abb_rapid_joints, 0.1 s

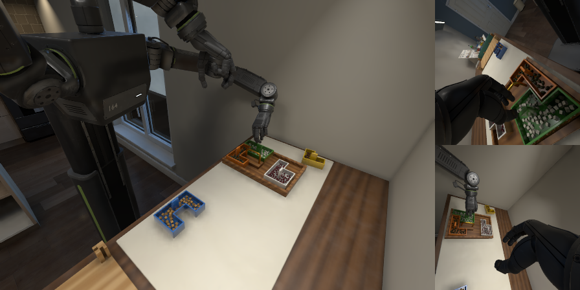R joints 143 32 -114 121 100 -54 61, 429 -21 401, 0 0 -100, 89 46 0, 37, tips 13 14 105, 20 62 106, 5 64 105, -8 33 56, -18 33 50. L joints 72 54 -86 75 122 -66 -106, 544 262 106, 25 -8 -96, 33 94 1, 16, tips 12 -24 105, 21 -52 107, 4 -52 105, -8 -33 51, -17 -31 48. Torso joints 833. Base. Camera 584 -480 534, -25 80 -54, 95 32 4
T_ROB_R: MoveAbsJ [143.2,31.8,-114.2,120.8,99.6,-54.1,60.8], vmax, fine, tool0;
T_ROB_R: g_MoveTo 36.6;
T_ROB_R: Set_thumb [12.7,14.1,104.6];
T_ROB_R: Set_index [19.7,62.3,105.6];
T_ROB_R: Set_middle [5.2,64.3,105.4];
T_ROB_R: Set_ring [-8.5,33.4,55.8];
T_ROB_R: Set_little [-17.7,32.5,50.0];
T_ROB_L: MoveAbsJ [71.8,53.6,-85.6,74.7,122.1,-66.2,-105.8], vmax, fine, tool0;
T_ROB_L: g_MoveTo 15.6;
T_ROB_L: Set_thumb [12.1,-23.8,104.9];
T_ROB_L: Set_index [20.5,-51.7,107.3];
T_ROB_L: Set_middle [4.4,-52.3,105.4];
T_ROB_L: Set_ring [-8.1,-33.4,50.9];
T_ROB_L: Set_little [-16.8,-31.3,48.4];
Set_torso [833.1];
Set_base [0.0,0.0,0.0];

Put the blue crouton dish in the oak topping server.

T_ROB_R: MoveAbsJ [134.6,41.2,-113.6,125.5,100.8,-46.4,34.6], vmax, fine, tool0;
T_ROB_R: g_MoveTo 26.0;
T_ROB_R: Set_thumb [12.7,20.4,104.5];
T_ROB_R: Set_index [19.7,57.8,105.6];
T_ROB_R: Set_middle [5.2,59.5,105.4];
T_ROB_R: Set_ring [-8.5,33.5,55.5];
T_ROB_R: Set_little [-17.3,32.4,50.2];
T_ROB_L: MoveAbsJ [77.7,56.0,-87.5,86.2,120.8,-66.9,-93.2], vmax, fine, tool0;
T_ROB_L: g_MoveTo 25.1;
T_ROB_L: Set_thumb [12.6,-20.7,104.4];
T_ROB_L: Set_index [19.7,-58.2,105.4];
T_ROB_L: Set_middle [5.4,-57.5,105.4];
T_ROB_L: Set_ring [-8.2,-34.0,53.9];
T_ROB_L: Set_little [-16.6,-32.0,49.0];
